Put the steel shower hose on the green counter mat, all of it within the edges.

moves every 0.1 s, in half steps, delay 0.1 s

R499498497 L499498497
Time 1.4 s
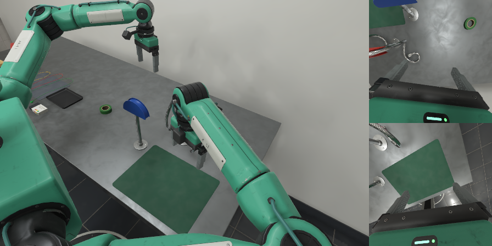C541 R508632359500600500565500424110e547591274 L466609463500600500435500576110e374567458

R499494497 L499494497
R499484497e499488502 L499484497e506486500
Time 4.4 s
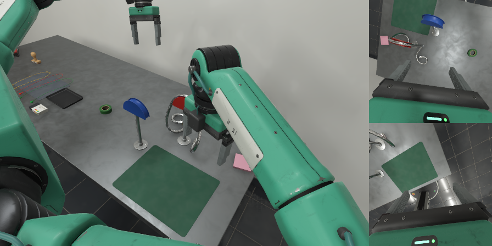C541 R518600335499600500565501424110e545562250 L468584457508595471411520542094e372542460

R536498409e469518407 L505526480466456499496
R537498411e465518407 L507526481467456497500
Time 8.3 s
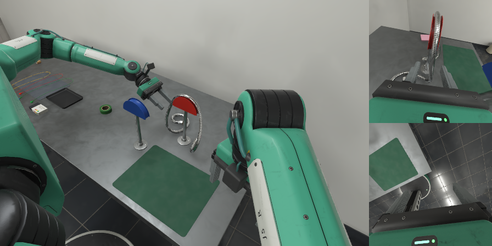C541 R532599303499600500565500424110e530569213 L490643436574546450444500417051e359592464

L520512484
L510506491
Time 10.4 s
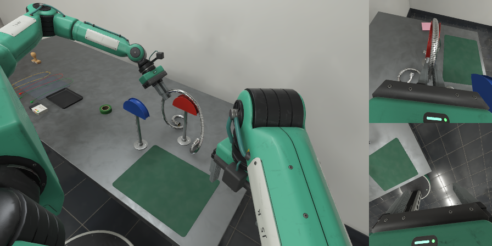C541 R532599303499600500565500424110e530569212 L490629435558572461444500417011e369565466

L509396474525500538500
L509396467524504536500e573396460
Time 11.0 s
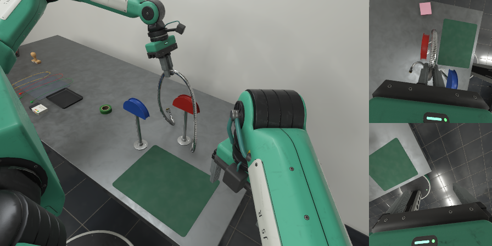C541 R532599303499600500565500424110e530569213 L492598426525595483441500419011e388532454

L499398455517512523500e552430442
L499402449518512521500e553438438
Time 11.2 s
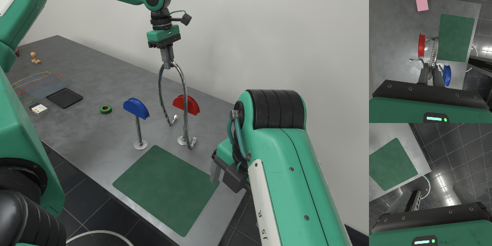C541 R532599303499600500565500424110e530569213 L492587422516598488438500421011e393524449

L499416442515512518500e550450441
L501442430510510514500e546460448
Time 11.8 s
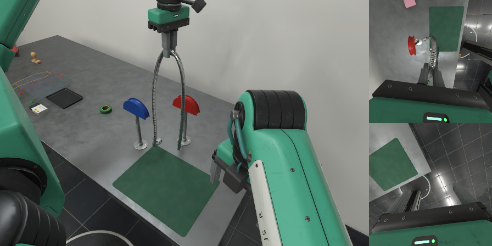C541 R532599303499600500565500424110e530569213 L493569399500600500429500429011e406510432

L500510409498512499500e537492466
L501510413500512500500
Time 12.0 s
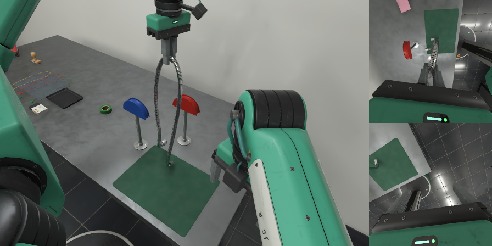C541 R532599303499600500565500424110e530569213 L494570390500600500427500432011e409509429

L500508420500512500500
L500506434498512499500
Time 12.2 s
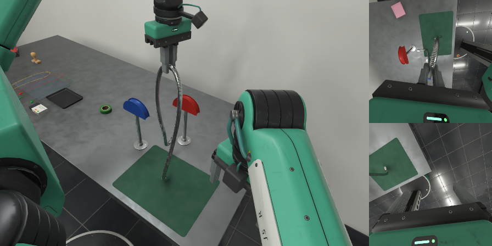C541 R532599303499600500565500424110e530569213 L494572381500600500424500436011e413508425

L499504449498510499500
L497502465501508498500
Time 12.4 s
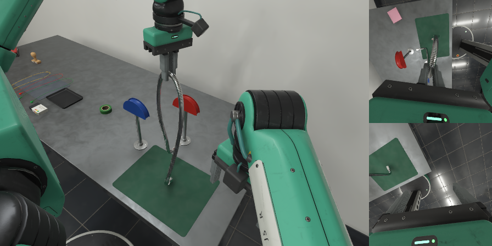C541 R532599303499600500565501424110e530569213 L494573373500600500421500439011e416507422

L496502475501506498500
L496498486
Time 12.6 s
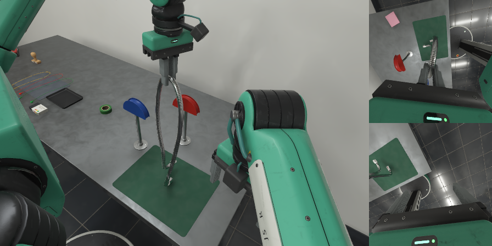C541 R532599303499600500565500424110e530569213 L494573369500600500419500441011e418507421

hold
hold
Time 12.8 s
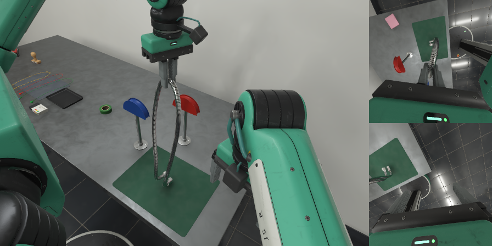C541 R532599303499600500565500424110e530569213 L494574367500600500418500442011e418507420

hold
hold
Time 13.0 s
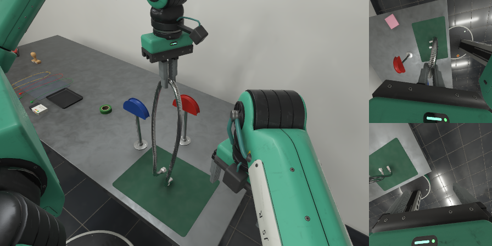C541 R532599303499600500565501424110e530569213 L494574367500600500418500442011e418507420

L496498501
L495498502
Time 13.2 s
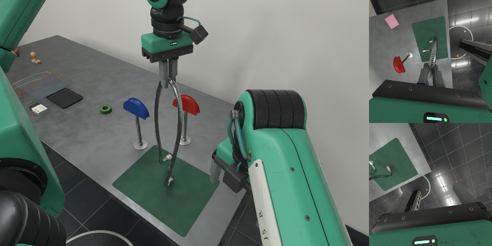C541 R532599303499600500565500424110e530569213 L494574367500600500418500442011e418507420

hold
hold
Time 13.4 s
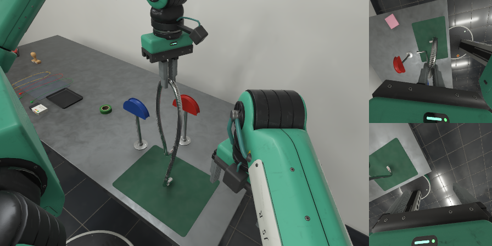C541 R532599303499600500565501424110e530569213 L494574367500600500418500442011e418507420

hold
hold
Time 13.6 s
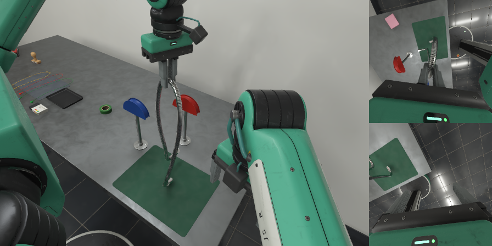C541 R532599303499600500565501424110e530569213 L494574367500600500418500442011e418507420

hold
hold
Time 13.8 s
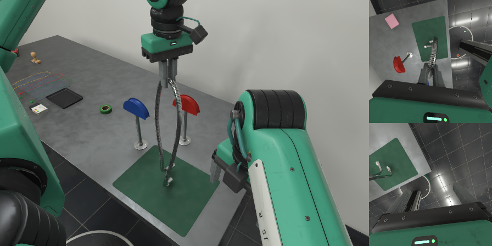C541 R532599303499600500565501424110e530569213 L494574367500600500418500442011e418507420

hold
hold
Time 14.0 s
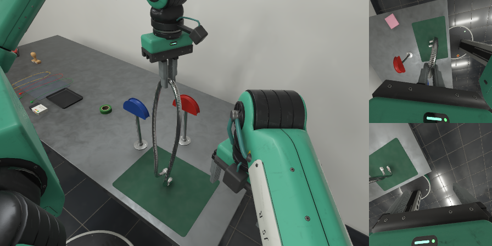C541 R532599303499600500565501424110e530569213 L494574367500600500418500442011e418507420

hold
hold
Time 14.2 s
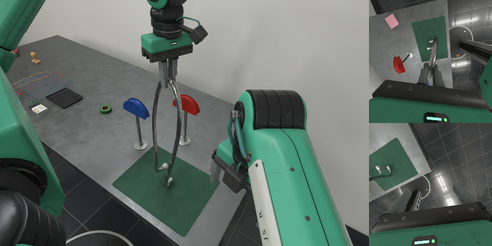C541 R532599303499600500565501424110e530569213 L494574367500600500418500442011e418507420

hold
hold
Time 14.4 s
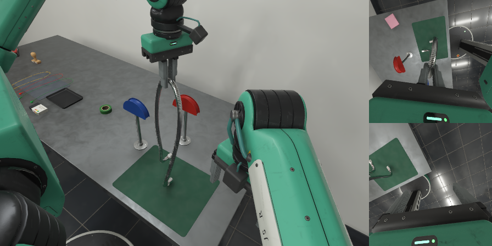C541 R532599303499600500565501424110e530569213 L494574367500600500418500442011e418507420

hold
hold
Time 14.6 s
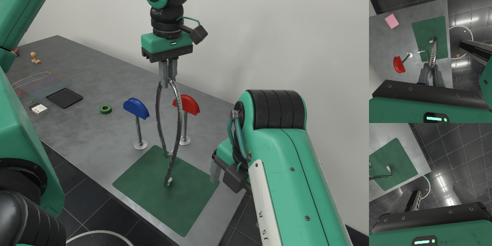C541 R532599303499600500565501424110e530569213 L494574367500600500418500442011e418507420

hold
hold
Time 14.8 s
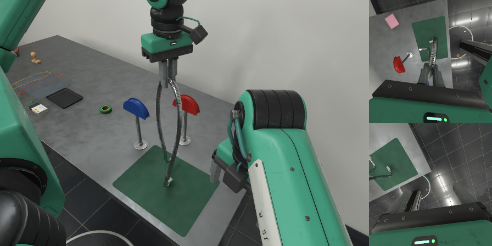C541 R532599303499600500565501424110e530569213 L494574367500600500418500442011e418507420

hold
hold
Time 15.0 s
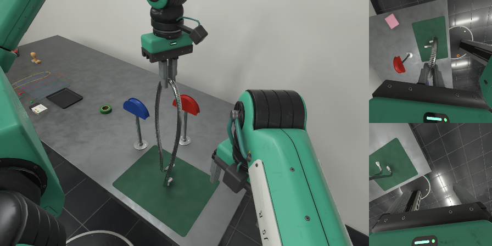C541 R532599303499600500565501424110e530569213 L494574367500600500418500442011e418507420

hold
hold
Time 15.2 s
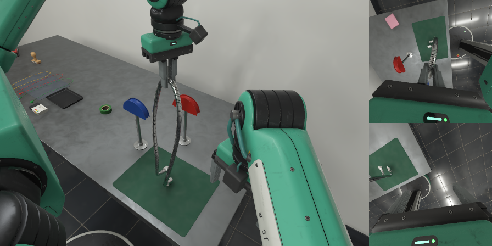C541 R532599303499600500565501424110e530569213 L494574367500600500418500442011e418507420

hold
hold
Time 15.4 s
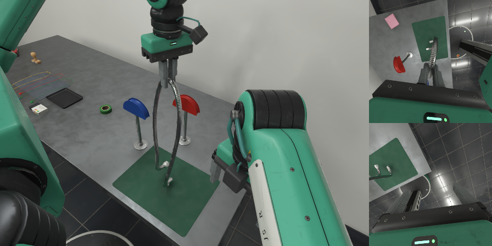C541 R532599303499600500565501424110e530569213 L494574367500600500418500442011e418507420

hold
hold
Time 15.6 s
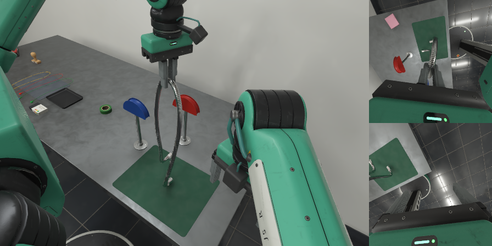C541 R532599303499600500565501424110e530569213 L494574367500600500418500442011e418507420

hold
hold
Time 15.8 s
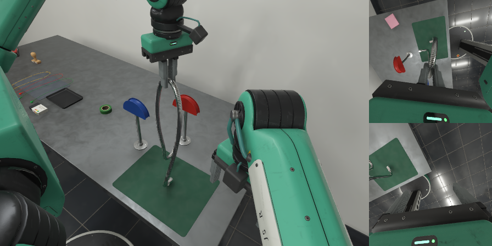C541 R532599303499600500565501424110e530569213 L494574367500600500418500442011e418507420

hold
hold
